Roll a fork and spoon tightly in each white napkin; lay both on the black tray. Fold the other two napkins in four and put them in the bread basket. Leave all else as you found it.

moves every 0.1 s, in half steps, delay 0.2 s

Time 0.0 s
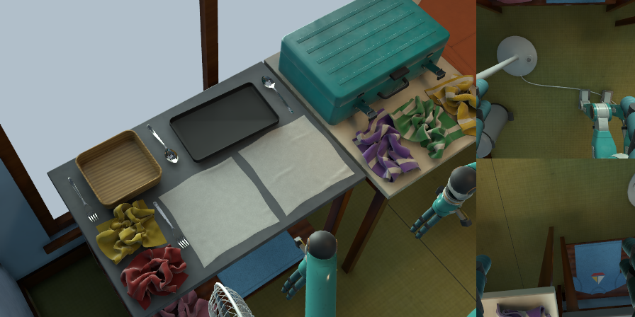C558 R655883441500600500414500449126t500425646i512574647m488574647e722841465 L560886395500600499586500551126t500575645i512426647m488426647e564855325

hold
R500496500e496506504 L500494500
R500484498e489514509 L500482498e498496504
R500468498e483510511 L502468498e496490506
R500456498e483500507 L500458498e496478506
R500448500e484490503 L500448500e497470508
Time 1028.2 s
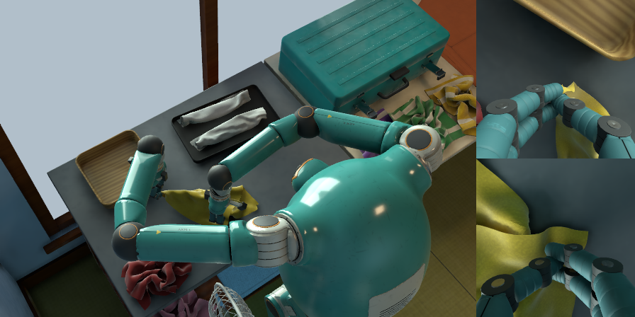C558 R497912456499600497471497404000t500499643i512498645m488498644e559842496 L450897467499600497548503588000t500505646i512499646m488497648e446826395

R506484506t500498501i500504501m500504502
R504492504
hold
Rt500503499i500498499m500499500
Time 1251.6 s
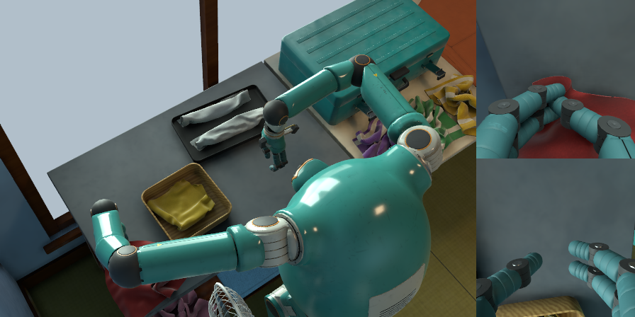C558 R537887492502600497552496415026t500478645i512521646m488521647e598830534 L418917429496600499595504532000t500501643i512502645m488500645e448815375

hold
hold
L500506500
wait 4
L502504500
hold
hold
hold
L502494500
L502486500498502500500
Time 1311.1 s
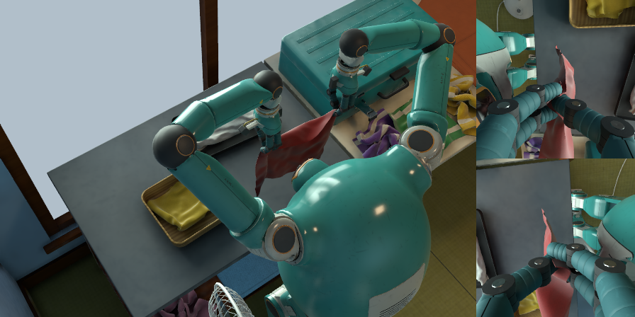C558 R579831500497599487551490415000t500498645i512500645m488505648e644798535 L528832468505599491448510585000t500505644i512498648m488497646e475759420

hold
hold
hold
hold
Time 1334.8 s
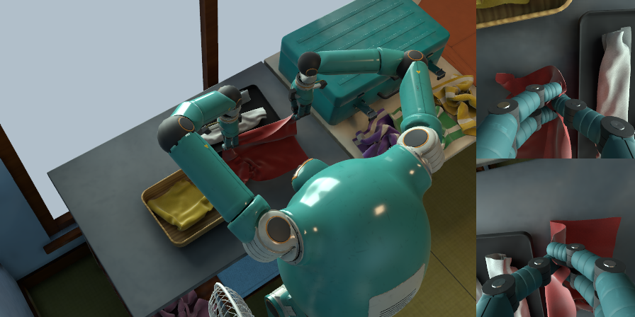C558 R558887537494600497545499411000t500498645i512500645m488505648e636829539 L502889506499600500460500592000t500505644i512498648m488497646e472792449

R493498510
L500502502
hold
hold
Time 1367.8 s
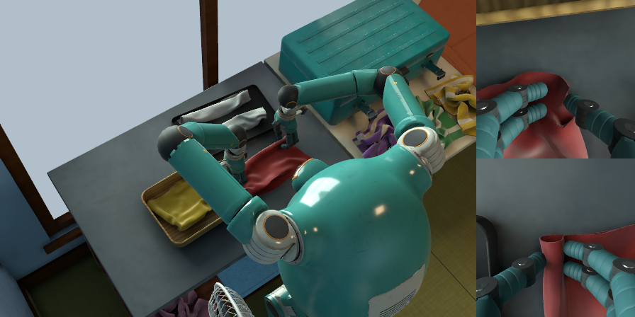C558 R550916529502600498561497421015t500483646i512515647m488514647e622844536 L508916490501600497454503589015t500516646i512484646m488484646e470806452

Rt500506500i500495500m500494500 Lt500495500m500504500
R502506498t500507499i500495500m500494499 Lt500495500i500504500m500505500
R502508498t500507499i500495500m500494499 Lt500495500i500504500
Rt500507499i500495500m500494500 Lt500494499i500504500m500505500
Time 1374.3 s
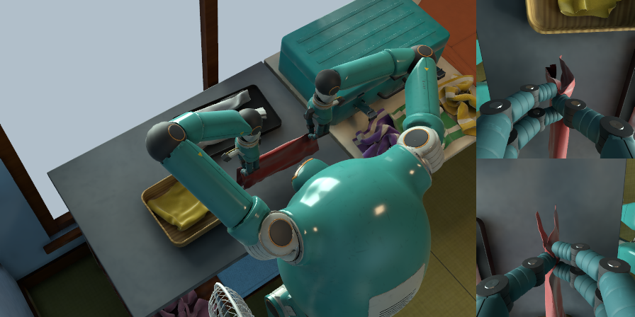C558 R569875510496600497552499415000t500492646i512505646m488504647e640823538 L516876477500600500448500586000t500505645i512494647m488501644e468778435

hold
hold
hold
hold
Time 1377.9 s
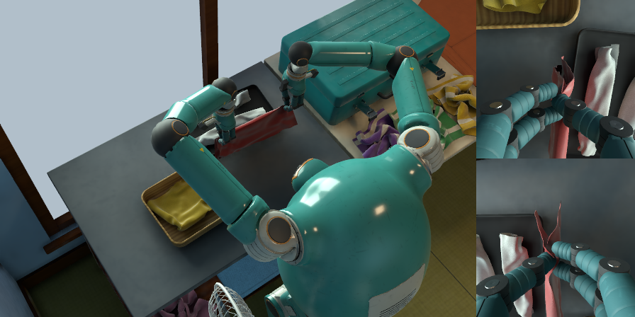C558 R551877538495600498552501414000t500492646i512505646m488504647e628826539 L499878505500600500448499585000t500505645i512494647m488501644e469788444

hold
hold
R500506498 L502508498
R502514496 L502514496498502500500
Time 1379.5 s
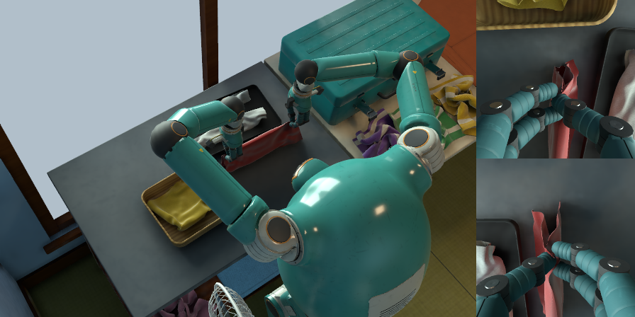C558 R557888529495600497552500415000t500492646i512505646m488504647e633830539 L505889496500600500448500586000t500505645i512494647m488501644e468790444

R511518483502502500500 L512518481502500500500e502500502
R511518483 L511520483
R511520483502500502500 L511520483
R512520481 L511520483
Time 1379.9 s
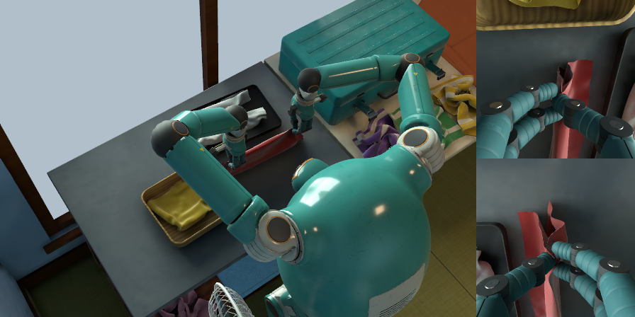C558 R559892525495600498552501414000t500492646i512505646m488504647e635832538 L507893491500600500448499586000t500505645i512494647m488501644e468790445

R511520483 L509518483502500500500
R511520483 L509520483
R509518483502500500500 L512520481502500502500
R512520481 L512520481
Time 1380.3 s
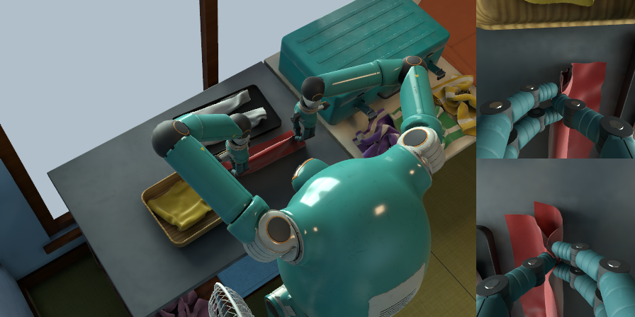C558 R562897522494600499552502415000t500492646i512505646m488504647e637834538 L510897488500600501449499586000t500505645i512494647m488501644e469791446

R512520481502500502500 L511520483
R512520481 L511520483502500500500
R511518483 L509518483
R509518483502500500500 L509520483502500502500
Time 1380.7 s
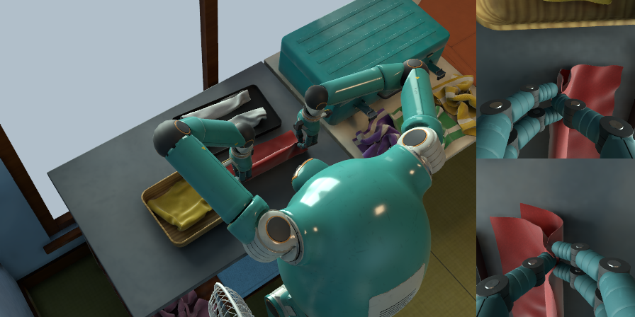C558 R564901518493600500552504415000t500492646i512505646m488504647e639837537 L512902484499600502448498586000t500505645i512494647m488501644e469793447

R509520483 L512520481
R512520481502500502500 L512520481502500502500e507506511
R512520481 L509520483e507506511
R511518483502500502500 L511518483502500500500
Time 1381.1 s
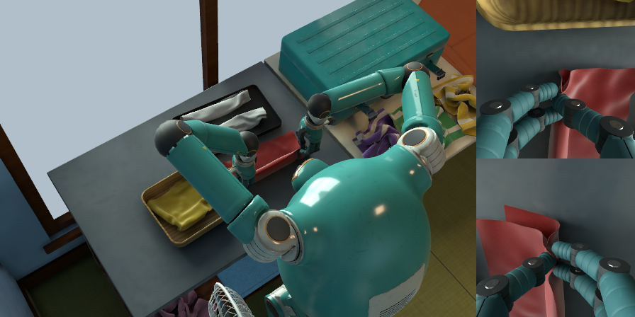C558 R566905514493600501552504415000t500492646i512505646m488504647e640839536 L514906480498600503449496586000t500505645i512494647m488501644e470795449

R511520483 L512520481502500500500
R512518481502500500500 L512518481502500502500
R512518481504500500500 L512518481502500502500
R512518481504500502500 L512516481504500502500
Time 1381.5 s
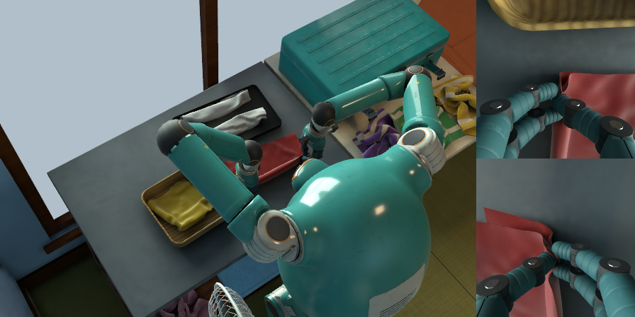C558 R569909510492600502552506415000t500492646i512505646m488504647e642842535 L517910476497600505449494586000t500505645i512494647m488501644e471798450

R511514485 L509514485
R509508489 L507510488
R504504494
hold
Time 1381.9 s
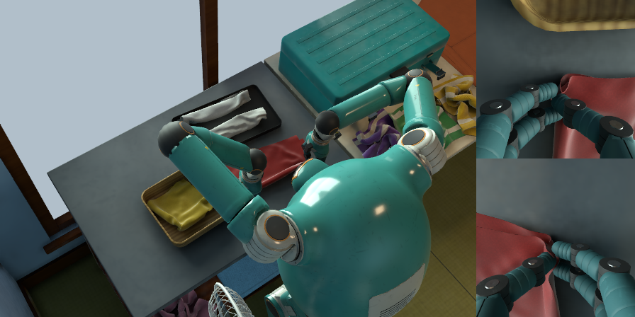C558 R571912506491599504552509415000t500492646i512505646m488504647e643845534 L519913473496600507449492585000t500505645i512494647m488501644e471801452

L500500500
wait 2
R500502498t500518489i500487493m500485492 L500500498t500484490i500514492m500507496
R502502496t500505495i500500497m500499497 L502502496t500498496i500502497m500494500
R502502496t500490499i500513500m500514500 L502502496t500514500i500488499m500481502
R502502496t500484500i500518501m500519500 L502502496t500519501i500484500m500476503
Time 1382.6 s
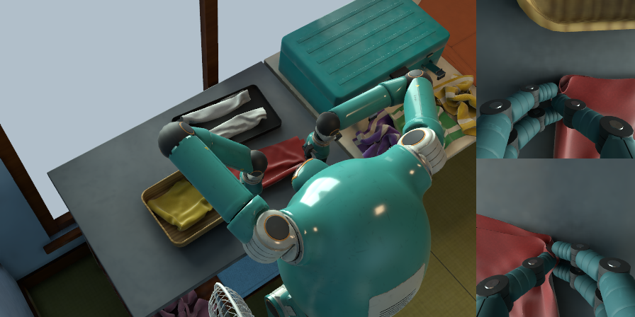C558 R571913506491599504552508415000t500492646i512505646m488504647e643846534 L519913472496600507449492586000t500505645i512494647m488501644e471802452

R502502496t500482501i500519501m500520501 L502502498t500522502i500482501m500476503
R502502496t500490501i500511501m500511501 L502502496t500511501i500490501m500488501
Ri500504500 L502502496m500496501
R502502496 L502502496t500499500
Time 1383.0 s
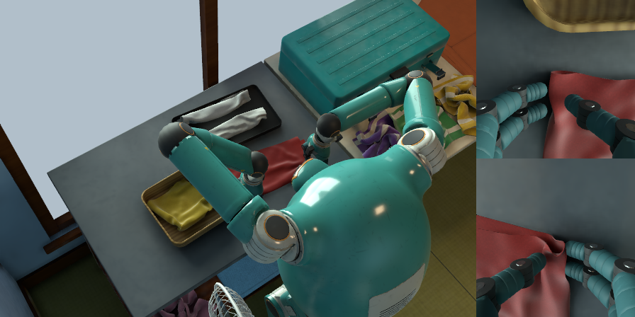C558 R572913505491600504552508415023t500479645i512519646m488519646e644846534 L520914471496600507449492586023t500521645i512481646m488481646e471803452

R502502496 L502502496e504498504
R502502496 L502502496e504498504
Le502500500
hold
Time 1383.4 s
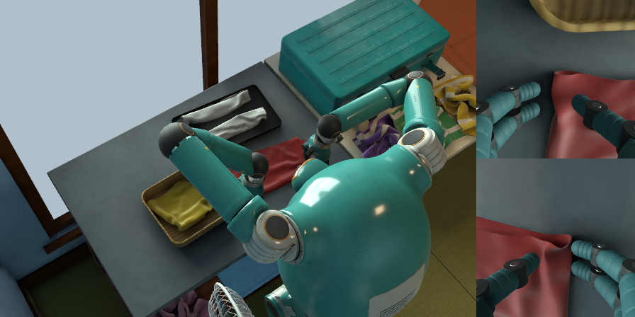C558 R572914504491599504552508415031t500475645i512524646m488524647e644846533 L520914470496600507449492585031t500524645i512477646m488477647e471803453

hold
R500502498500500500500
R500500500
R500498500t500496500i500504500m500504500 L500498500t500504500i500496500m500496499
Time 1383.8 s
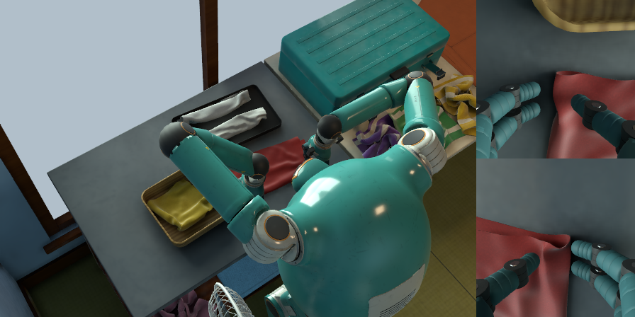C558 R572914504491599504552508415031t500475645i512524646m488524647e644846533 L520914470496600507449492586030t500524645i512477646m488477647e471803453

R502488498 L500488498t500505500i500495500m500495499
R502476498500502498500t500496500i500504500 L500474498m500496500
R500464498498504498500 L500462500498504498500
R498456498496508498500 L500456504496508498500e501452486
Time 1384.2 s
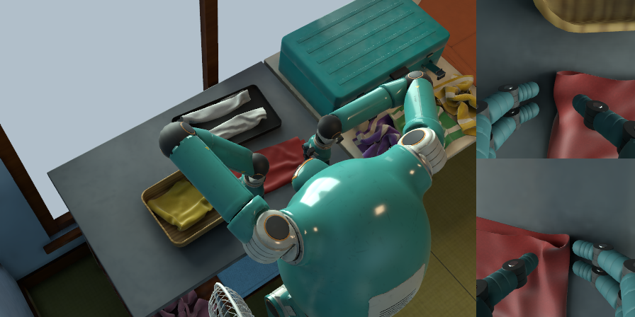C558 R573913504491599504552509415036t500473645i512526647m488526647e644846533 L520913470496600507449492586035t500527645i512474647m488475646e471802452

R496454498496514498500 L497452510496514498500e505448486
R492456499496520498500 L493454515496518498500e503452484
R492462499494524498500 L492460521494524498500
R488464499494528500500 L490462525496528498500
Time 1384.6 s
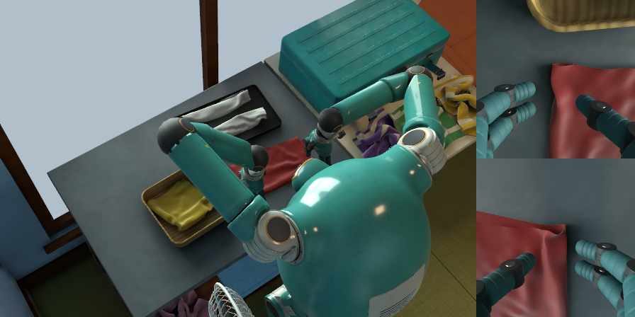C558 R572904503492600503546506412039t500471645i512528647m488527647e642842535 L520904471497600505454494588040t500529645i512472647m488472647e471793449

R486470497494532500500 L492466529496532500500
R485474493494534500500 L494472532496534500500
R486480495496530500500 L494480530496530500500
R490486497498522500500 L494488522496522500500
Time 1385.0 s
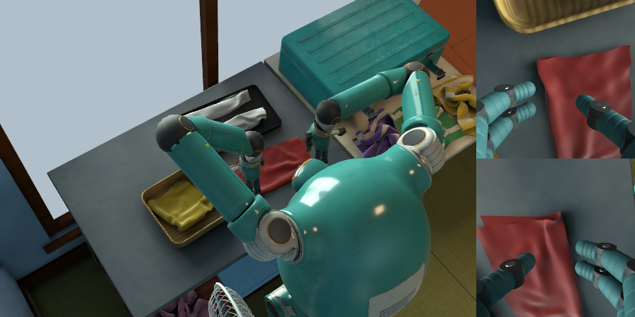C558 R570896503493600501527502404039t500471645i512528647m488527647e639839536 L518896476500600502472497596040t500529645i512472647m488472647e472786446

R494494498498512500500 L497494512498512500500
L500498504
R500500500
hold
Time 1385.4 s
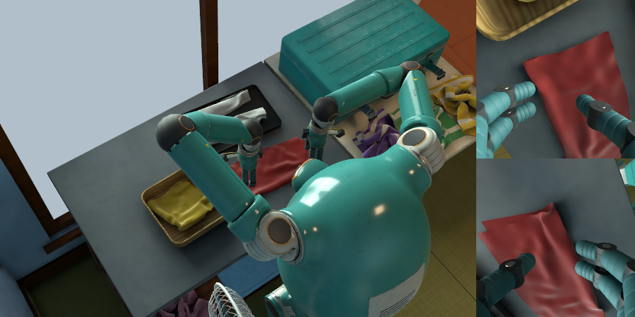C558 R568893502494600500511500401039t500471645i512528647m488527647e637839537 L517893481500600500489500599040t500529645i512472647m488472647e472786446

R500500500 L500500502500502500500
R496500498500508500500 L501500510500508500500
R490500493500518500500 L503502518500518500500
R487500491500526500500 L504502526500526500500e513506515
R483500491500530500500 L506500533500532500500
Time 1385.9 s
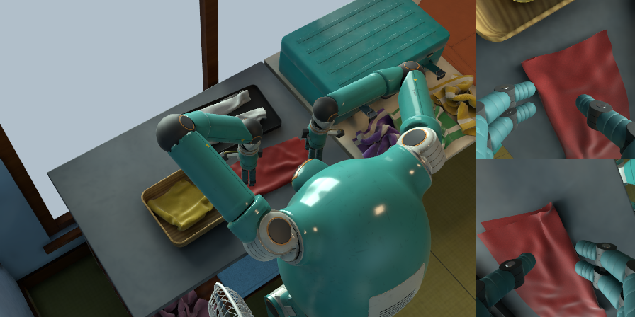C558 R567893502494600499508500400039t500471645i512528647m488527647e636840537 L518893482500600500491500600040t500529645i512472647m488472647e472786446

R481500488500532502500 L509498535500534500500
R481502488500534500500 L509502535500534500500
R481500488500534500500 L509502533500534502500
R481500486500534500500 L511500533500534502500
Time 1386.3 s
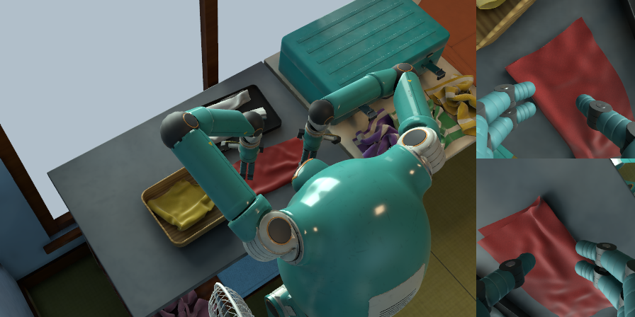C558 R564893499493600501487500401039t500471645i512528647m488527647e631842536 L519893488500600500514500599040t500529645i512472647m488472647e474788450

R481500486500534500500 L511500533500534500500
R479504486498534498500 L513504533500534500500
R477506488498534498500 L513508533500534500500
R475510488498534498500 L513510533500534500500
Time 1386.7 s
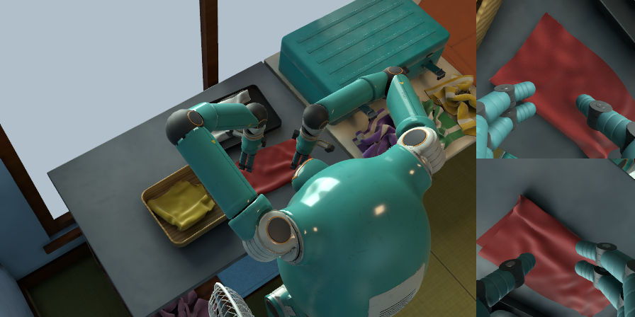C558 R560893497494600503462500407039t500471645i512528647m488527647e625845536 L521893495500600500538500592040t500529645i512472647m488472647e477791454

R475512488498534500500 L515512533500534500500
R477514488498534500500e470504496 L518514529500534502500
R477516490498534498500e470490500 L520516526500534502500
R477516490498532498500e472498496 L521520520500532500500
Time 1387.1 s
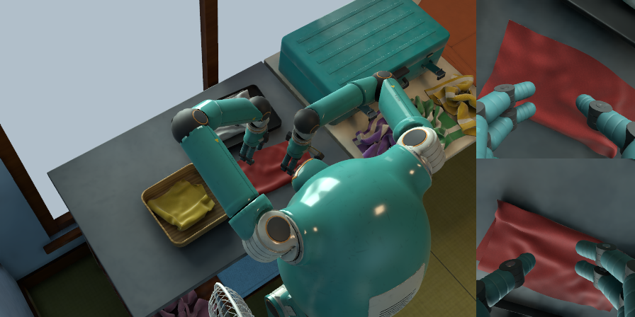C558 R554895494496600503440500420039t500471645i512528647m488527647e617848534 L524896502500600499561501580040t500529645i512472647m488472647e480796458

R477522492498530498500 L521524516500530500500
R479528492496526500500 L521530514500526500500
R479534492496524500500 L521534512500524500500
R481538492496524500500 L521538510502524500500
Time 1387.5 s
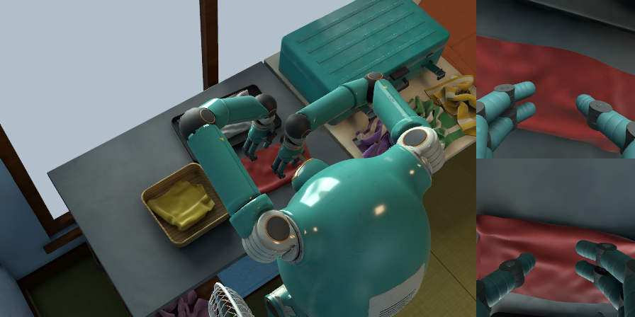C558 R550898492498600503424500435039t500471645i512528647m488527647e611849532 L528899507499600499576501565040t500529645i512472647m488472647e484801462

R482534497498520500500 L518536505502520500500
R488526497498514500500 L512526505500514502500
L506514502
R498504500500502500500 L504506500500502500500
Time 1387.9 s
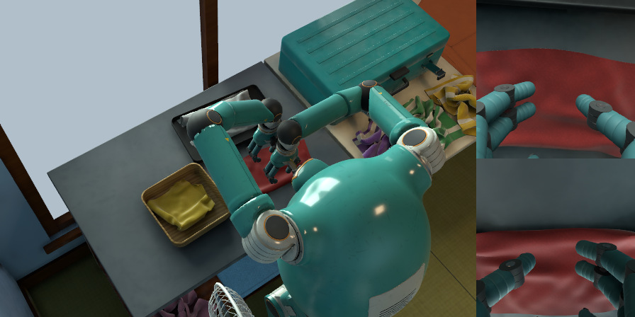C558 R545907491499600500413499451039t500471645i512528647m488527647e609854529 L533907509499600500588501548040t500529645i512472647m488472647e488808466

hold
hold
hold
R500504500 L498504502
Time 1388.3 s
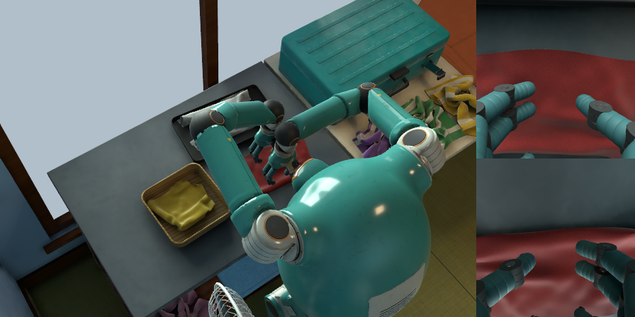C558 R544908491499600500411499454039t500471645i512528647m488527647e608855529 L534909509499600499589501546040t500529645i512472647m488472647e489809467

R500510500 L498508504
R500516498 L498514504
R498520500 L498518504
R500522500 L500520502
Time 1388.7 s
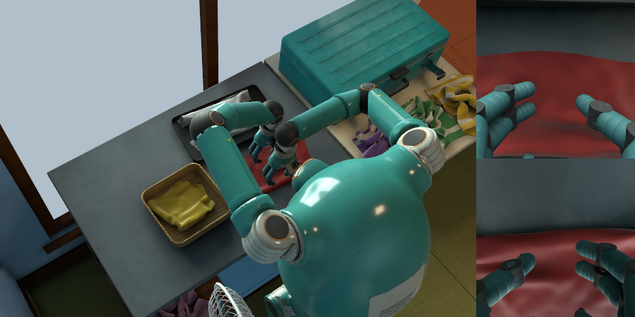C558 R544910491499600500411499454039t500471645i512528647m488527647e608856529 L534910510499600499589501546040t500529645i512472647m488472647e489810467

R500520500498500500500 L500518500
R500516500 L500514500e506504502
R500512500 L500510500
R500506500
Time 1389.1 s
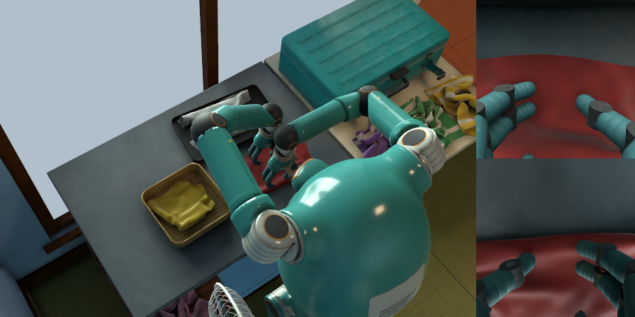C558 R544914491499600499411499454039t500471645i512528647m488527647e609858528 L533914510499600499589501546040t500529645i512472647m488472647e490813467

L500504500
hold
hold
hold
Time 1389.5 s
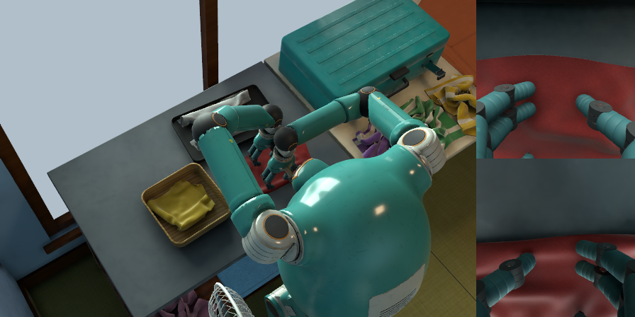C558 R544915491499600499411498454039t500471645i512528647m488527647e609859527 L534916510499600499589501546040t500529645i512472647m488472647e491813468

R500502500 L500502500
R500506500 L500504500
R500506500 L500504500
R500506500 L500504500
R500506500 L500506500
R500508500 L500506500
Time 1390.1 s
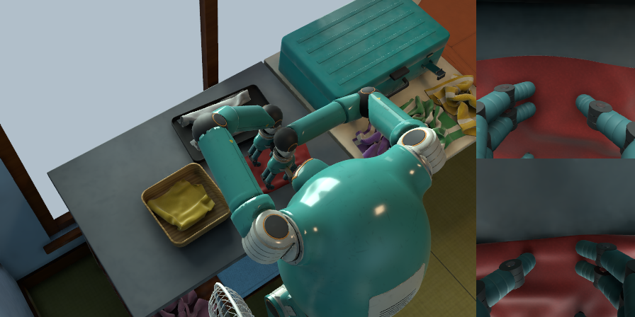C558 R544916491499600499411499454039t500471645i512528647m488527647e609859527 L534916510499600499589501546040t500529645i512472647m488472647e491814468

hold
Rm500501500
R500506500t500500501
hold
Rm500501500
Lt500501501
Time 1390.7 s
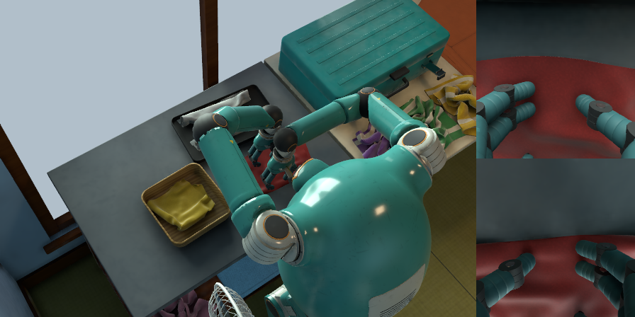C558 R544916491499600499411499454040t500471645i512528647m488528647e609859527 L534916510499600499589501546040t500529645i512472646m488472647e491814468

hold
R500506500500500498500 Li500501500
R500506500502500496500
Rm500501500
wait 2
